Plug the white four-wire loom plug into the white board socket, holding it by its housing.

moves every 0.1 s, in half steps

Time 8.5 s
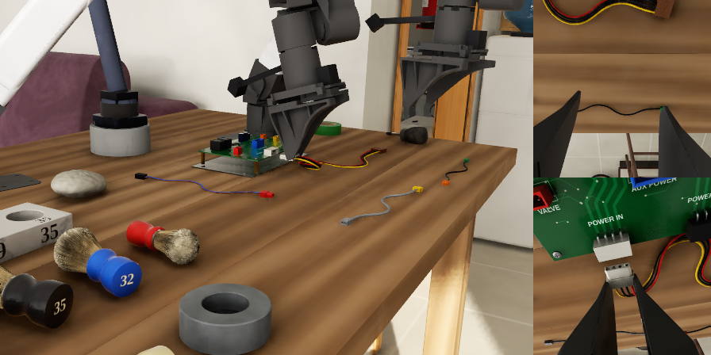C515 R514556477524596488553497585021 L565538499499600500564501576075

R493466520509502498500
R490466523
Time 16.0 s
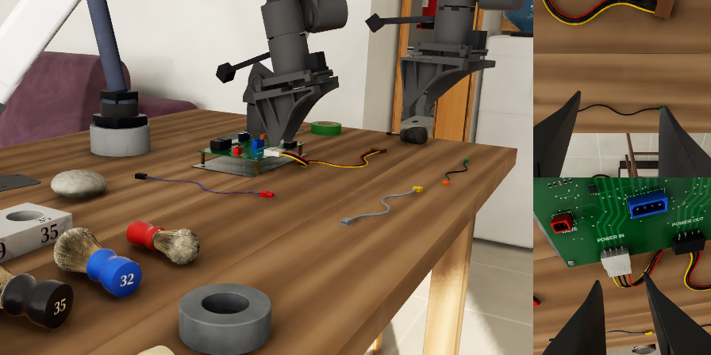C515 R510550482523597490551496586040 L565538499499600500565501576075

R506442488
R504446482500496513500
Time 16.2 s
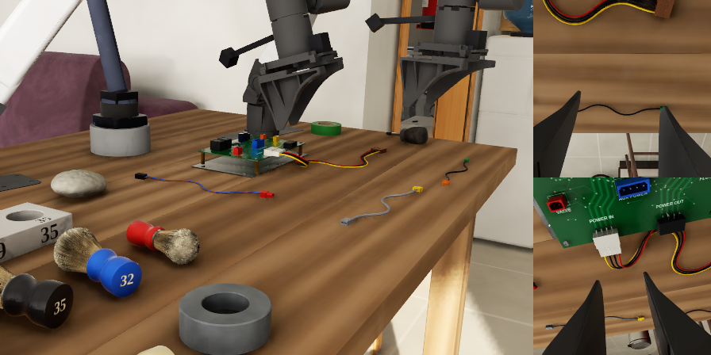C515 R512544482525596491550495586040 L565538499499600500565501576075

R503460478
R500472473498500517500
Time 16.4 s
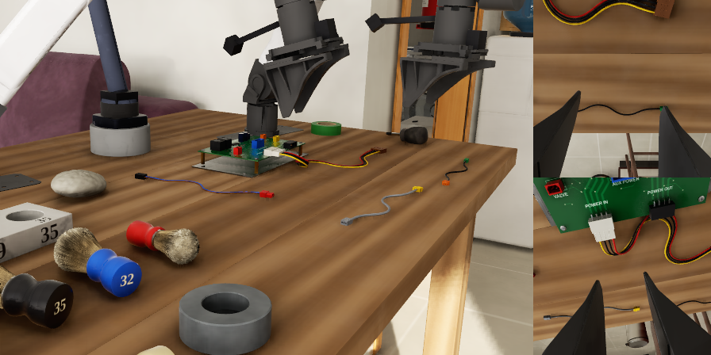C515 R514540481525597492550494586040 L565538499499600500565501576075

R492488476
R485502484
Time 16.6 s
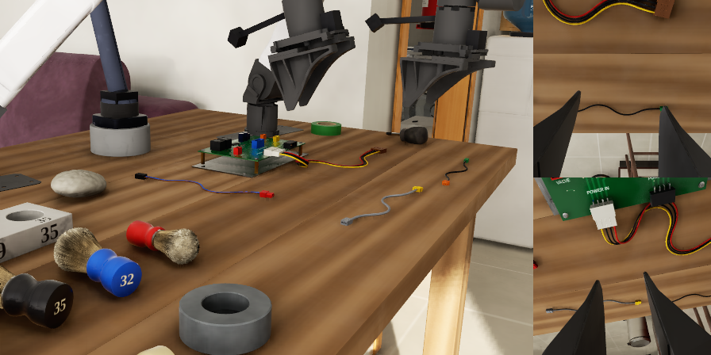C515 R515537479524597491551495586040 L565538499499600500565501576075

hold
hold
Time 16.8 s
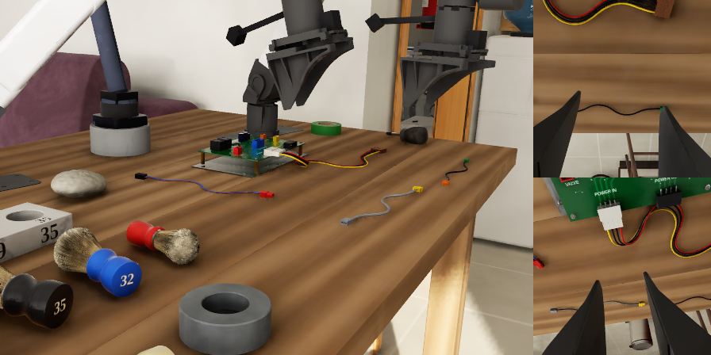C515 R513538479521597491551497586040 L565538499499600500565501576075

hold
hold
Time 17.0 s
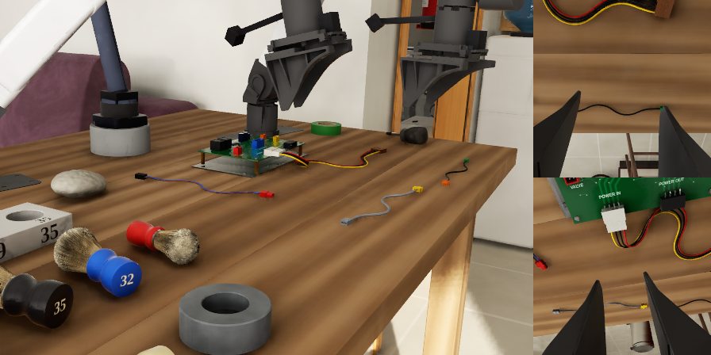C515 R513538478520598490551498586040 L565538499499600500565501576075

hold
hold
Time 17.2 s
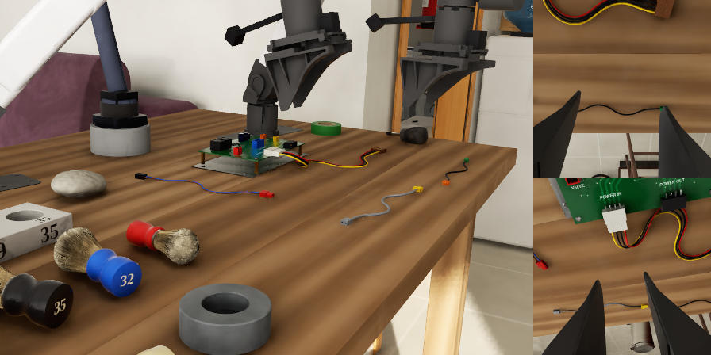C515 R512538478520598490551498586040 L565538499499600500565501576075

hold
hold
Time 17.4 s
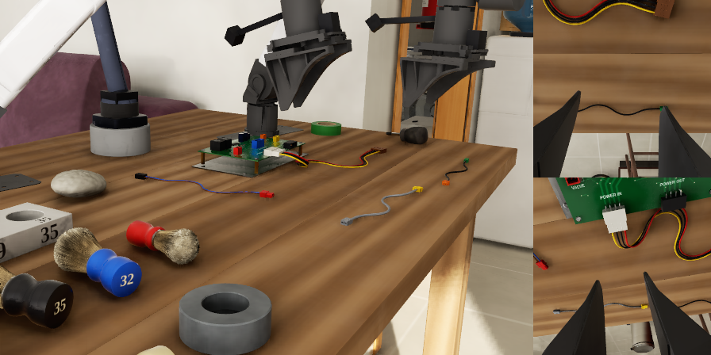C515 R512538478520598490551499586040 L565538499499600500565501576075

hold
hold
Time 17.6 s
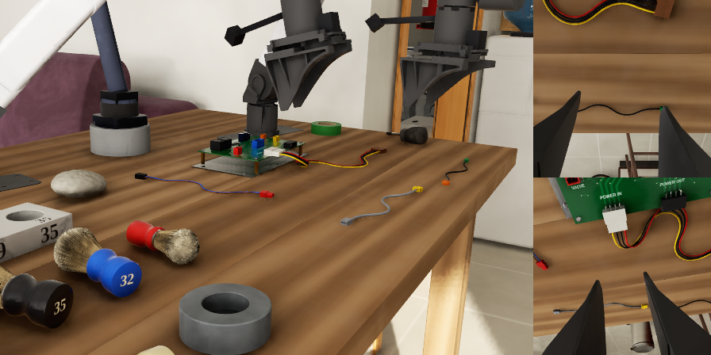C515 R512538478520598490551499586040 L565538499499600500565501576075

hold
hold
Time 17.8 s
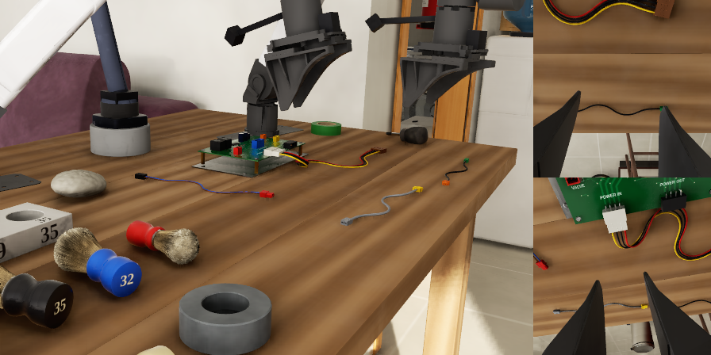C515 R512538478520598490551499586040 L565538499499600500565501576075

done
